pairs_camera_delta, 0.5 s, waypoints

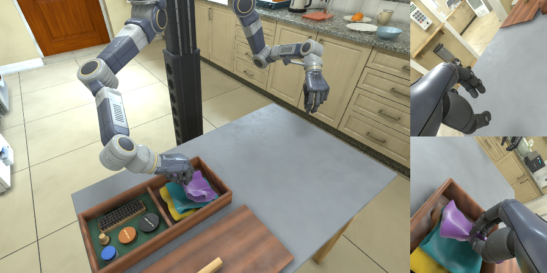R -70 140 707, 25 79 57, 82 -48 32, 0, tips 15 43 122, 24 54 124, 7 54 123, -10 43 56, -22 42 51. L 410 -113 907, 2 90 43, 6 -43 90, 31, tips 15 -24 124, 24 -70 125, 6 -70 125, -10 -40 66, -21 -39 59. Base. Camera 654, -3 -76 -65

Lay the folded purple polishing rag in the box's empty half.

R: position x=-19 y=+21 z=+2 rotation rx=-1.0 ry=+0.4 rz=-0.6 thumb thumb_x=+1 thumb_y=+13 thumb_z=-6 index index_x=-2 index_y=-7 index_z=-3 middle middle_x=-1 middle_y=-6 middle_z=-3 ring ring_x=+0 ring_y=+0 ring_z=+0 little little_x=+1 little_y=-1 little_z=+1 | L: position x=+0 y=+0 z=+0 grip=-1 thumb thumb_x=+0 thumb_y=+0 thumb_z=+0 index index_x=+0 index_y=+0 index_z=+0 ring ring_x=+0 ring_y=+0 ring_z=+0 little little_x=+0 little_y=+0 little_z=-1 | base forward=+0 left=+0 turn_left=+0.0
